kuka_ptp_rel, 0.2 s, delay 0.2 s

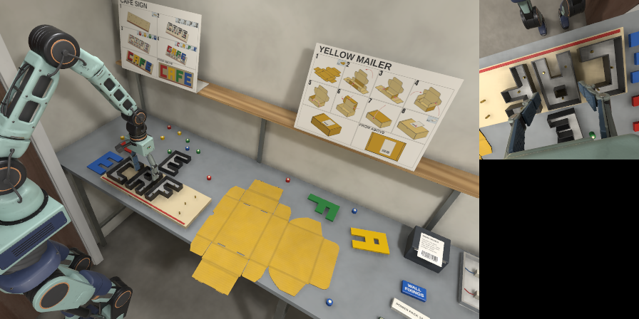R joints 9 38 2 116 -3 26 -5, 456 -52 855, 0 0 -100, 0 100 0, 91. Torso joints 394. Base. Camera -151 -836 1760, 66 36 -66, 52 -85 5

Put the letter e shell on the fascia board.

PTP_REL {A1 -0.21, A2 5.55, A3 0.38, A4 -11.70, A5 -0.28, A6 6.36, A7 -0.99}
